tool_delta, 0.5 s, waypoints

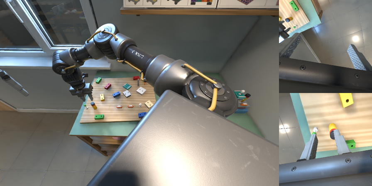R -337 553 408, 0 100 0, 99 0 13, 38. L -403 253 166, 0 100 0, -62 0 -79, 110. Base. Head -52 50. Camera 665, 0 77 64, 100 0 0

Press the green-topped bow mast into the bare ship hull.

R493462514501500500500 L500499501 B500500500
